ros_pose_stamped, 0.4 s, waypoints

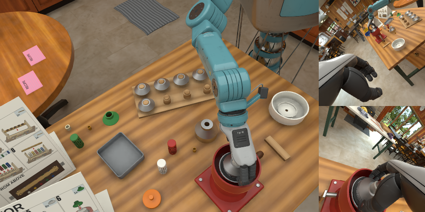R 652 -444 166, 0 1 -100, 100 -4 0, 61, tips 15 9 124, 24 85 126, 7 85 125. L 474 262 336, 0 0 -100, -50 87 0, 28, tips 15 -26 124, 24 -68 125, 6 -68 125. Base. Camera 863 -625 788, -57 2 -82, 17 98 -10
right_pose: {position: {x: 0.6519, y: -0.4442, z: 0.1660}, orientation: {x: -0.720, y: -0.694, z: -0.002, w: 0.002}}
right_gripper: {position: 0.0608}
right_thumb: {thumb_x: 0.0149, thumb_y: 0.0094, thumb_z: 0.1245}
right_index: {index_x: 0.0239, index_y: 0.0850, index_z: 0.1255}
right_middle: {middle_x: 0.0065, middle_y: 0.0853, middle_z: 0.1252}
left_pose: {position: {x: 0.4744, y: 0.2619, z: 0.3365}, orientation: {x: 0.259, y: -0.966, z: 0.001, w: 0.002}}
left_gripper: {position: 0.0275}
left_thumb: {thumb_x: 0.0153, thumb_y: -0.0256, thumb_z: 0.1244}
left_index: {index_x: 0.0242, index_y: -0.0678, index_z: 0.1250}
left_middle: {middle_x: 0.0065, middle_y: -0.0684, middle_z: 0.1251}
base: {forward: 0.0000, left: 0.0000, turn_left: 0.000}

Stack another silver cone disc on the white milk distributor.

right_pose: {position: {x: 0.6520, y: -0.4442, z: 0.1658}, orientation: {x: -0.720, y: -0.694, z: -0.002, w: 0.002}}
right_gripper: {position: 0.0699}
right_thumb: {thumb_x: 0.0150, thumb_y: 0.0042, thumb_z: 0.1244}
right_index: {index_x: 0.0239, index_y: 0.0891, index_z: 0.1255}
right_middle: {middle_x: 0.0065, middle_y: 0.0891, middle_z: 0.1252}
left_pose: {position: {x: 0.4745, y: 0.2619, z: 0.3365}, orientation: {x: 0.259, y: -0.966, z: 0.001, w: 0.003}}
